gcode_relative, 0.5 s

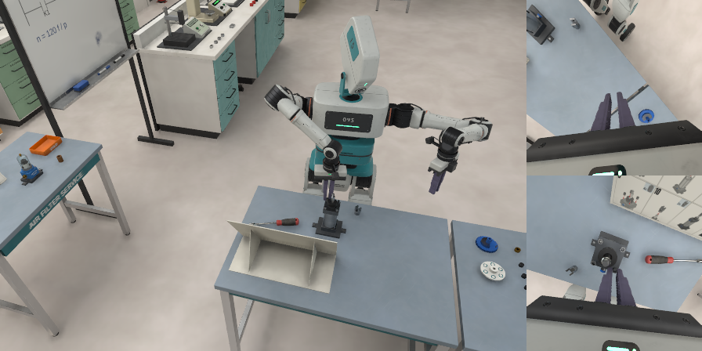R 394 -53 163, 0 0 -100, 12 -99 0, 10. L 374 370 258, 1 0 -100, -78 63 -1, 14. Base. Camera 1636 -54 1348, -74 -17 -65, -20 98 -3

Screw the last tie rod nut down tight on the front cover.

T1 G91 G1 X-0.6 Y2.4 Z-0.1 A0.0 B0.1 C-13.6 S25.0
